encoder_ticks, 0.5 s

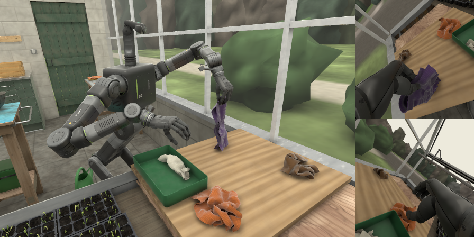R joints -4 61 5 137 -155 50 -137, 451 -300 994, 56 8 -82, 82 9 57, 50, tips 15 14 124, 21 79 125, 4 79 126, -12 80 122, -27 81 109. L joints 121 29 -112 95 99 -58 35, 514 71 1047, -15 7 -99, -86 48 16, 0, tips 15 -38 125, 22 -52 126, 3 -50 126, -13 -47 122, -28 -49 110. Torso joints 281. Base. Camera 779 -998 1379, -41 84 -36, 90 43 -4
2007,2742,2109,3612,285,2619,494,50,15,14,124,21,79,125,4,79,126,-12,80,122,-27,81,109,3429,2383,773,3125,3171,1389,2450,0,15,-38,125,22,-52,126,3,-50,126,-13,-47,122,-28,-49,110,281,0,0,2048

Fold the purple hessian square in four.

2007,2743,2109,3612,285,2619,494,50,15,14,124,21,79,125,4,79,126,-12,80,122,-27,81,109,3442,2454,723,3266,3043,1482,2562,0,16,-54,120,21,-42,122,4,-44,123,-13,-48,122,-28,-49,110,280,0,0,2048
